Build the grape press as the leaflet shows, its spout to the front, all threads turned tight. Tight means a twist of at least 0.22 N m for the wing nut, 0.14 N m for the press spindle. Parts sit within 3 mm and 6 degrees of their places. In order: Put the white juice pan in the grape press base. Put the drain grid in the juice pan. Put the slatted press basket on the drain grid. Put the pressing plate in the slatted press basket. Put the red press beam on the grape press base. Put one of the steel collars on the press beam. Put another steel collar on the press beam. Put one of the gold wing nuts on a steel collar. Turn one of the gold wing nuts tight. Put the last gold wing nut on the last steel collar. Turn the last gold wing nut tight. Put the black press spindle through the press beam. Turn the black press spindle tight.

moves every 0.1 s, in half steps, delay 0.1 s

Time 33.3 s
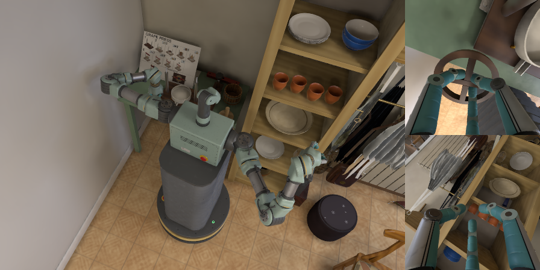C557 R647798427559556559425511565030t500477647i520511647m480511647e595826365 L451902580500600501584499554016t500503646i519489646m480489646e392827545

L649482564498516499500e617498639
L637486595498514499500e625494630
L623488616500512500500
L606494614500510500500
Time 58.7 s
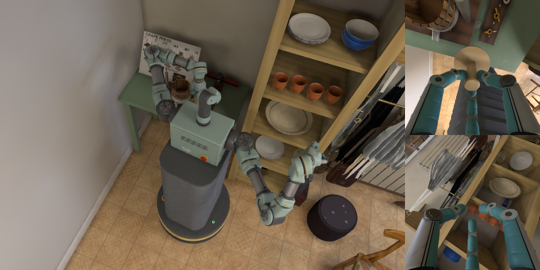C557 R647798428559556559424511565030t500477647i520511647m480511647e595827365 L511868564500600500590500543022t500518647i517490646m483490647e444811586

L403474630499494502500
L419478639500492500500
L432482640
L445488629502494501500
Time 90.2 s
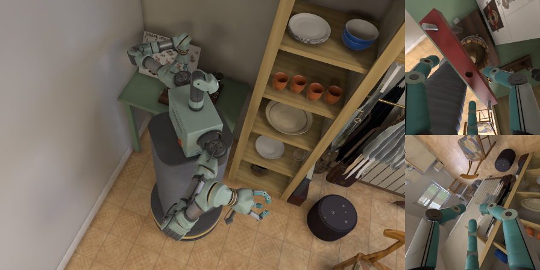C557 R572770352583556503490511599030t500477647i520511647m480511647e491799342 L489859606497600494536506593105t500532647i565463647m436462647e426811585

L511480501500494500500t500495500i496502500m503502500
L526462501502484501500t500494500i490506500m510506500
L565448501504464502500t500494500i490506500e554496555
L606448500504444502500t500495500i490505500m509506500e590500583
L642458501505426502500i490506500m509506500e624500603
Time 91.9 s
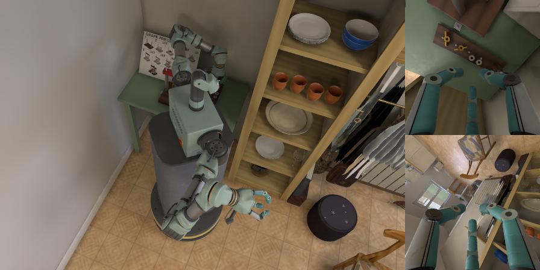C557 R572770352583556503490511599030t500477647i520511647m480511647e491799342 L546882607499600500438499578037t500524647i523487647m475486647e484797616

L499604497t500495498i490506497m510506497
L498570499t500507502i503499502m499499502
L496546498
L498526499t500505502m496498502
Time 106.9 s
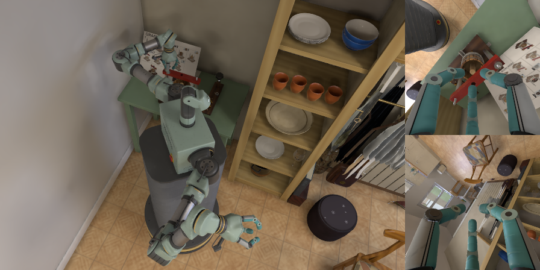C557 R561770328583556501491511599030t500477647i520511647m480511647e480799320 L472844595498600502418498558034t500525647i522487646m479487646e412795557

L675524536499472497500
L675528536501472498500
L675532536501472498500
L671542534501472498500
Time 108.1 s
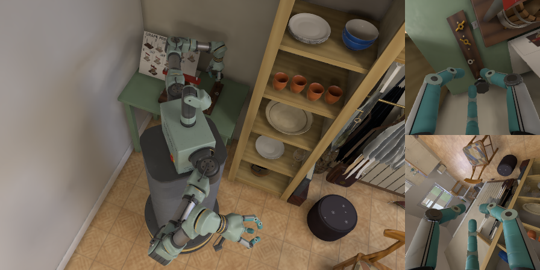C557 R562770329583556501491511599030t500477647i520511647m480511647e480799320 L544876610499600500402499521034t500525647i522487646m478487646e477799594

L536652508501492498500
L520632505
L508604502
L502572501
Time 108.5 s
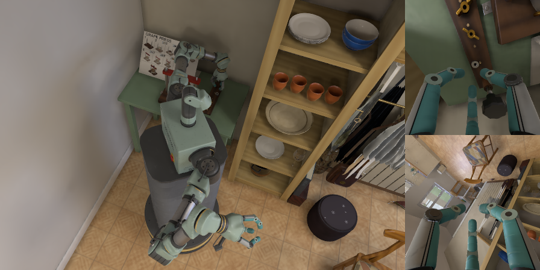C557 R562770329583556501491511599030t500477647i520511647m480511647e480799320 L551899612499600500401499516034t500525647i522487646m478487646e490807593

L498548499
L498528499
L498516499
L498508499
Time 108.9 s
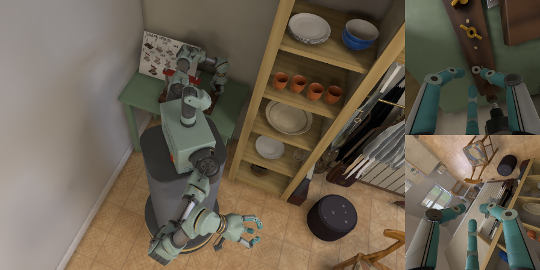C557 R561770329583556501491511599030t500477647i520511647m480511647e480799320 L551907612500600500401500516034t500525647i522487646m478487646e494812592

hold
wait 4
L496496498
L495496498
hold
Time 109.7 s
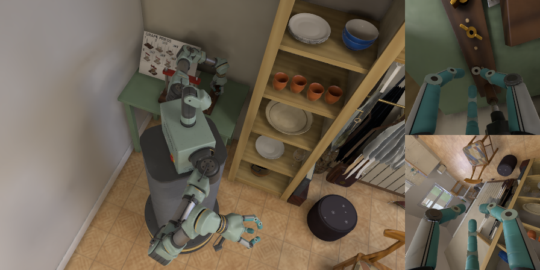C557 R562770329583556501491511599030t500477647i520511647m480511647e480799320 L551908612500600500401500516034t500525647i522487646m478487646e494813592

hold
hold
hold
L500514500
L502532501
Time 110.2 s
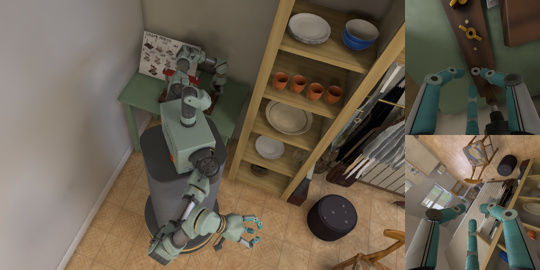C557 R562770329583556501491511599030t500477647i520511647m480511647e480799320 L551908612500600500401500516034t500525647i522487646m478487646e494813592

L502548501
L499554502
L500548500
L498536499
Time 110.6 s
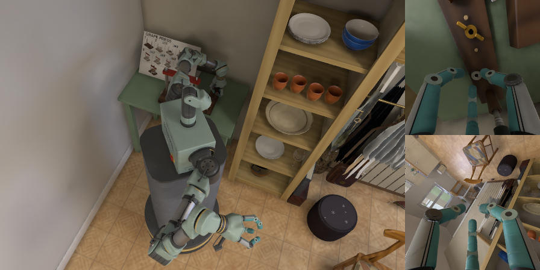C557 R562770329583556501491511599030t500477647i520511647m480511647e480799320 L551915612499600500401499516034t500525647i522487646m478487646e496816591

L499520497
L498508499
hold
hold
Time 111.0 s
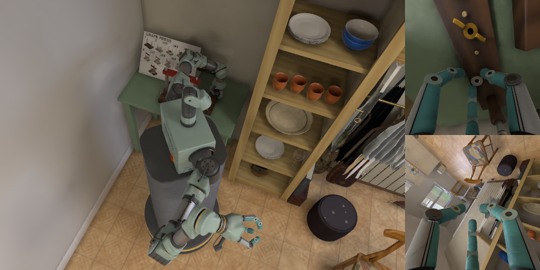C557 R562770329583556501491511599030t500477647i520511647m480511647e480799320 L551919612500600500401500516034t500525647i522487646m478487646e498819591

hold
Lt500496500i497502500m503502500
Lt500495500i492505500m508505500
Lt500495500m503502500
Lt500495500i496502500m504502500
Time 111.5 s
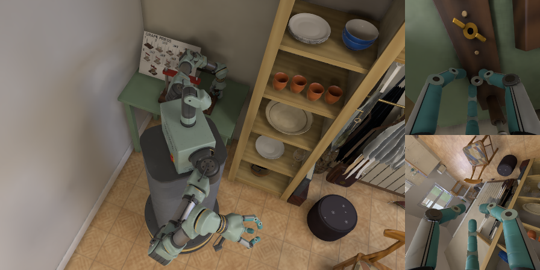C557 R562770329583556501491511599030t500477647i520511647m480511647e480799320 L551919612500600500401500516029t500522647i519489646m481489646e498819590

L498498499t500498499m502501499
Lt500496498i497502498m506505497
L498496499t500494497i494504496m510507495
L498482499m509507496
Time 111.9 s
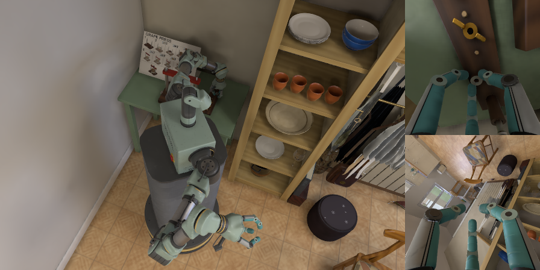C557 R562770329583556501491511599030t500477647i520511647m480511647e480799320 L551919612500600500401500516023t500521647i515491646m482489647e498819590

L498462499t500493497i496502498
L496424498499502497500m505508497
L495388496500506500500
L491356491500514500500
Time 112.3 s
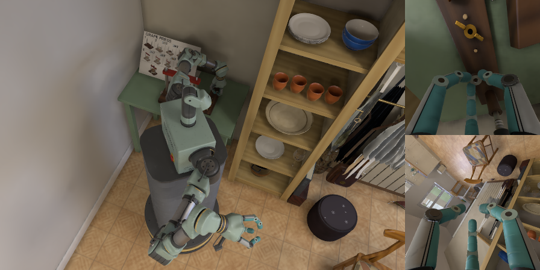C557 R562770329583556501491511599030t500477647i520511647m480511647e480799320 L551913612500600500401500517017t500520646i510495643m485488646e496817591

L483336488500522500500
L472328480500534500500
L461328474500548500500m504509497
L441336464500564500500
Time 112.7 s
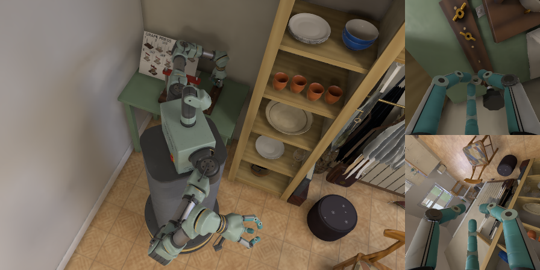C557 R562770329583556501491511599030t500477647i520511647m480511647e480799320 L549892611500600500403500526017t500520646i509494643m485488646e486806594

L423346456500578500500
L401364448499590502500
L383382442499600502500
L369400440499604502500
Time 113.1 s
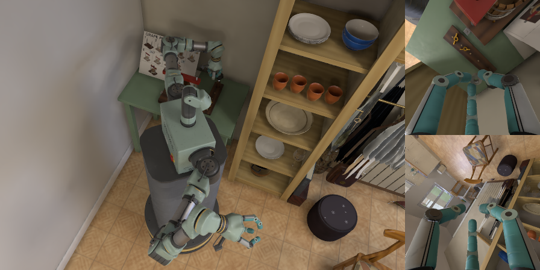C557 R562770329583556501491511599030t500477647i520511647m480511647e480799320 L539868605501600500420500559017t500520646i509495643m484489646e470798593

L364414442500602500500
L375434452500590500500
L397454462499574502500
L430480475499550502500
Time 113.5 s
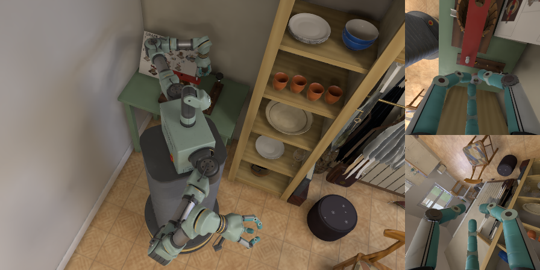C557 R561770329583556501491511599030t500477647i520511647m480511647e480799320 L517852596501600500466500594017t500520646i509495643m484489646e449797587

L463502485499530502500
L484512493
L495514498
Lm505509496
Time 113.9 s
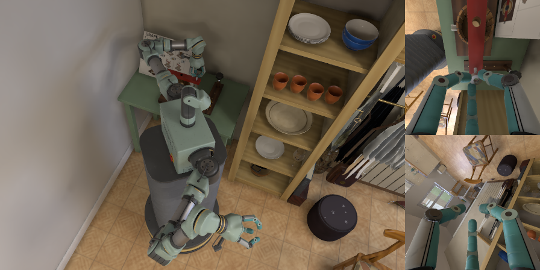C557 R561770329583556501491511599030t500477647i520511647m480511647e480799320 L510852593500600500483500599017t500520646i509495643m484489646e441797583

L500504500
hold
hold
hold
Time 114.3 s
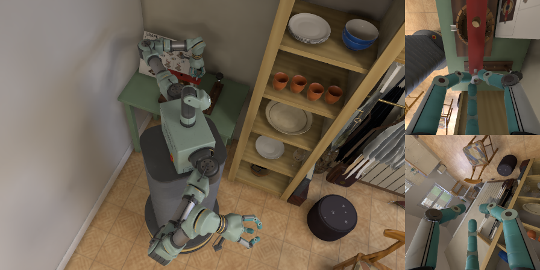C557 R561770329583556501491511599030t500477647i520511647m480511647e480799320 L510853593500600500483500599018t500520646i509495643m483490646e441797582

hold
hold
hold
L503498499
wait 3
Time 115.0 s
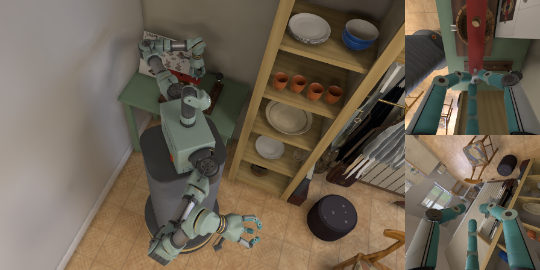C557 R561770329583556501491511599030t500477647i520511647m480511647e480799320 L510853593500600500483500599018t500520646i509495643m483490647e441797583

hold
L498498499501500498500
L499500497502500496500
L499502497501500494500
L499506497502500492500
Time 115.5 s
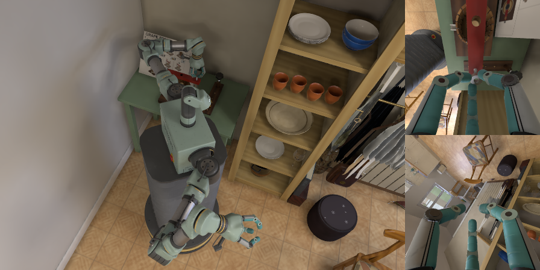C557 R561770329583556501491511599030t500477647i520511647m480511647e480799320 L510853593501600500483500599018t500520646i509495643m483490647e441797582

L498508499
L500512500
L500512500
L500514500
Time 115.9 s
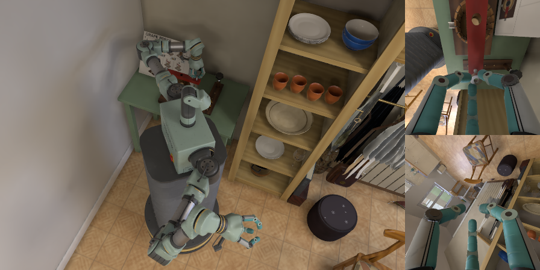C557 R561770329583556501491511599030t500477647i520511647m480511647e480799320 L510855593504600501483500599018t500520646i509495643m483490647e439798581

L500512500
L501512498
L501512498
L501512498
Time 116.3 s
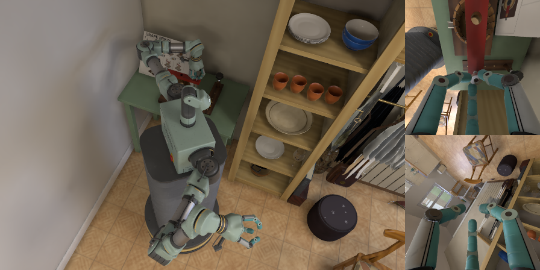C557 R561770329583556501491511599030t500477647i520511647m480511647e480799320 L510857593504600501483500599018t500520646i509495643m483490647e439798581

L500514500
L500514500
L500514500
L501512498
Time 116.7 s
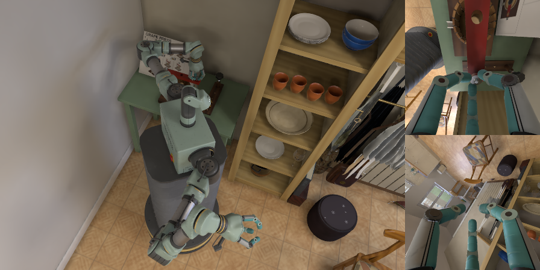C557 R561770329583556501491511599030t500477647i520511647m480511647e480799320 L510860593504600501483500599018t500520646i509495643m483490647e439798581

L501512498
L501512498
L501510498
L500506500
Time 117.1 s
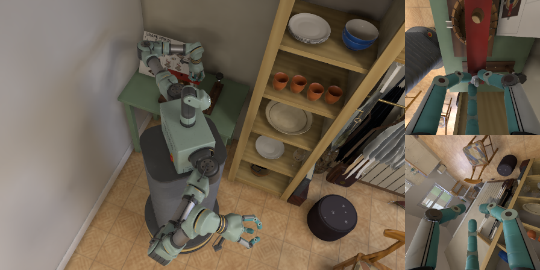C557 R561770329583556501491511599030t500477647i520511647m480511647e480799320 L510862593504600501483500599018t500520646i509495643m483490647e439798581

hold
L500498500
hold
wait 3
L501498498
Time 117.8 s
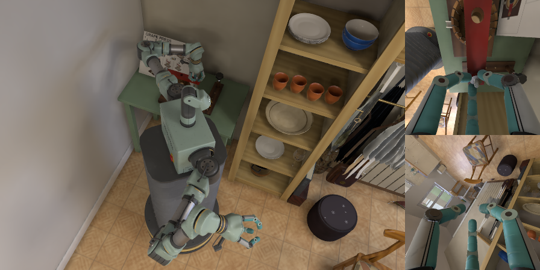C557 R561770329583556501491511599030t500477647i520511647m480511647e480799320 L510862593504600501483500599018t500520646i509495643m483490647e439798581

Lt500497499m504504498
Lt500499500m501500500
Lt500502500i501499500m499499500
Lt500503500i503498500m497499500
Lt500504500i504498501m496499500
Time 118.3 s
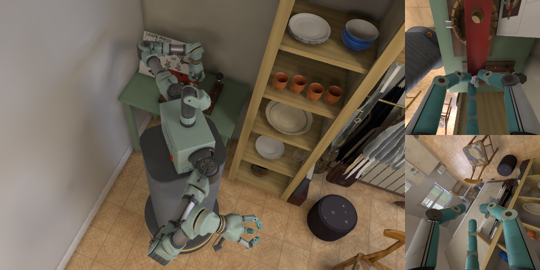C557 R561770329583556501491511599030t500477647i520511647m480511647e480799320 L510862593504600501483500599019t500521646i509495643m483488647e439798581

Lt500505500i508496502m495498500
Lt500505500i509495503
Lt500505501i509495503m498499500
Lt500504501m499500500
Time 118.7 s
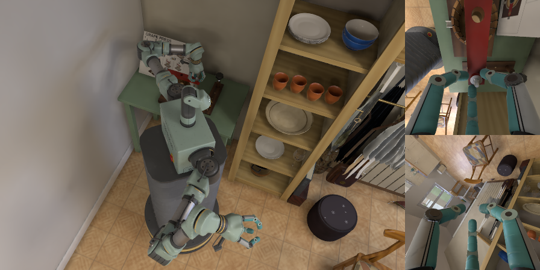C557 R561770329583556501491511599030t500477647i520511647m480511647e480799320 L511862593504600501483500599030t500526646i516491644m478487647e439798581

Li504498501
L503488497500504500500
L511468494500512500500t500502500
L527448488500530500500t500499500i501499500
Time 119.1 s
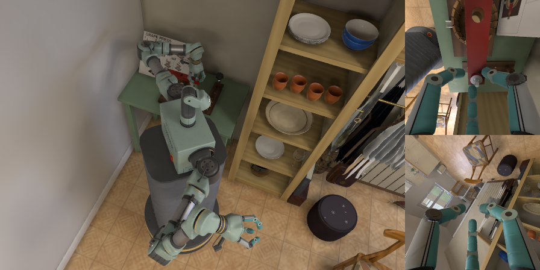C557 R561770329583556501491511599030t500477647i520511647m480511647e480799320 L511862593504600501483500599037t500529647i522488646m477487647e439798581

L547432480502554501500t500497500
L559430472502576501500
L564434470504590502500
L560452470503598503500
